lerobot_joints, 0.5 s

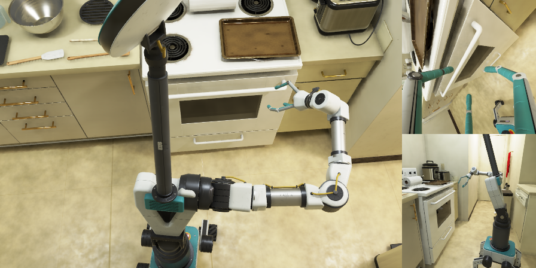R joints 42 95 -18 90 -51 66 -26, 626 -427 902, 47 51 -72, -78 -14 -62, 89, tips 0 -51 199, 44 26 200, -44 25 200. Torso joints 129. Base. Camera -327 -181 2298, 47 5 -88, 9 -100 -1
{"j1.pos": 41.7, "j2.pos": 94.7, "j3.pos": -18.1, "j4.pos": 90.4, "j5.pos": -51.2, "j6.pos": 66.4, "j7.pos": -26.2, "grip.pos": 51, "thumb_x.pos": 0.0, "thumb_y.pos": -51.0, "thumb_z.pos": 199.2, "index_x.pos": 44.1, "index_y.pos": 25.6, "index_z.pos": 199.6, "middle_x.pos": -44.4, "middle_y.pos": 25.5, "middle_z.pos": 199.5, "t1.pos": 129.5, "forward.pos": 0.0, "left.pos": 0.0, "turn_left.pos": 0.0}

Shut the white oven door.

{"j1.pos": 42.0, "j2.pos": 95.6, "j3.pos": -19.5, "j4.pos": 90.7, "j5.pos": -50.0, "j6.pos": 65.6, "j7.pos": -27.0, "grip.pos": 51, "thumb_x.pos": 0.0, "thumb_y.pos": -51.2, "thumb_z.pos": 199.2, "index_x.pos": 44.3, "index_y.pos": 25.8, "index_z.pos": 199.6, "middle_x.pos": -44.2, "middle_y.pos": 25.5, "middle_z.pos": 199.7, "t1.pos": 129.5, "forward.pos": -0.1, "left.pos": -0.1, "turn_left.pos": 0.0}
